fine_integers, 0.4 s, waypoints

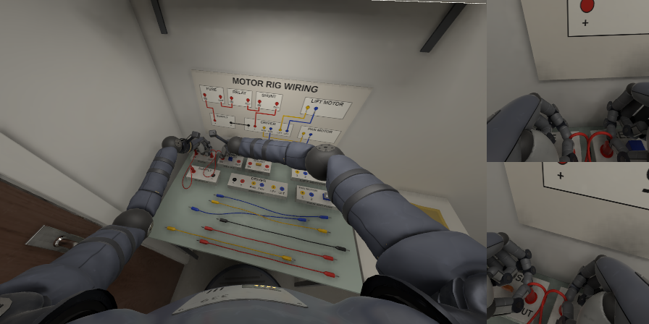R 668 83 61, 4 49 -87, 96 -27 -11, 0, tips 18 38 106, 19 52 108, 7 43 69, -10 41 62, -22 39 56. L 685 137 63, -3 -56 -83, -100 0 3, 0, tips 18 -39 107, 20 -51 107, 7 -45 62, -10 -43 56, -22 -42 50. Base. Camera 125 -3 675, 62 -2 -78, -4 -100 0
66782,8346,6058,-21886,-16086,-4618,0,1783,3807,10619,1906,5217,10769,670,4328,6926,-950,4078,6177,-2156,3947,5584,68503,13713,6330,18800,-18675,5441,0,1756,-3932,10662,1951,-5133,10743,666,-4526,6216,-1006,-4304,5596,-2201,-4204,5029,0,0,0

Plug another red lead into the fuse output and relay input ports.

66697,8360,6438,-21873,-16054,-4598,493,1761,3047,10657,1790,6278,10828,575,4315,7208,-949,3975,6499,-2040,3843,5905,68458,13744,6560,18766,-18636,5417,168,1823,-3139,10797,1810,-6256,10779,668,-4390,7421,-1006,-4104,6197,-2125,-3905,5794,1,0,-1
